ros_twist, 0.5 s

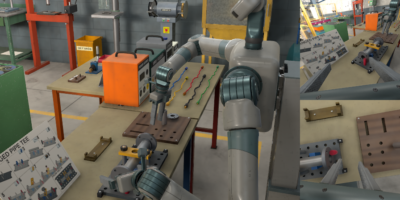R 509 -238 147, 16 0 -99, -31 -95 -5, 54. L 428 424 261, 65 -65 -41, -71 -71 0, 128. Base. Camera -8 1430 986, 29 -88 -38, -95 -31 -1

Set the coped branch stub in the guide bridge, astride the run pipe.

right_twist: {linear: {x: 0.027, y: -0.226, z: -0.011}, angular: {x: -0.06, y: -0.15, z: 0.45}}
right_gripper: {position: 0.054}
left_twist: {linear: {x: 0.000, y: -0.001, z: 0.000}, angular: {x: 0.00, y: 0.00, z: 0.00}}
left_gripper: {position: 0.128}
cmd_vel: {linear: {x: 0.000, y: 0.000}, angular: {z: 0.000}}
